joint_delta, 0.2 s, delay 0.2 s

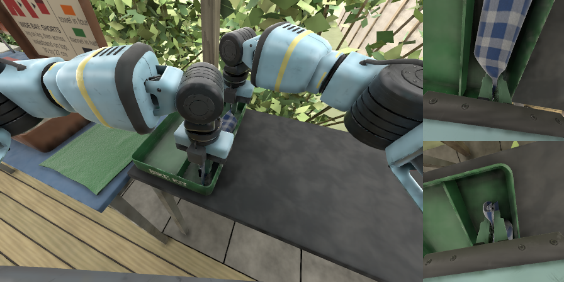R joints 129 5 -95 54 97 -90 68, 638 -41 880, 1 -1 -100, -32 -95 0, 5. L joints 130 20 -92 110 97 -89 71, 429 30 880, 0 0 -100, -33 -94 0, 6. Torso joints 321. Base. Head 3 49. Camera 219 3 1219, 66 3 -75, 5 -100 0

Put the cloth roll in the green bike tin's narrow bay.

R495501499501497504500495 L501499490501498510502499 B500500500 E500500
